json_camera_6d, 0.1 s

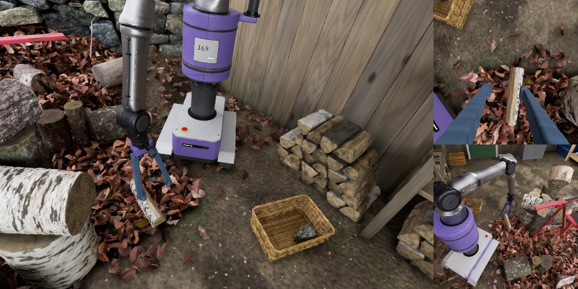R -289 203 1103, -1 70 71, -79 43 -44, 102. Camera 1100, 12 -77 -63
{"arm": {"position": [-0.289, 0.203, 1.103], "rotation": [0.614, 0.564, -0.552, -0.789, 0.432, -0.436], "gripper": 0.102}}

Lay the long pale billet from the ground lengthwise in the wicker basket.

{"arm": {"position": [-0.336, 0.195, 1.104], "rotation": [0.611, 0.559, -0.561, -0.792, 0.423, -0.441], "gripper": 0.102}}
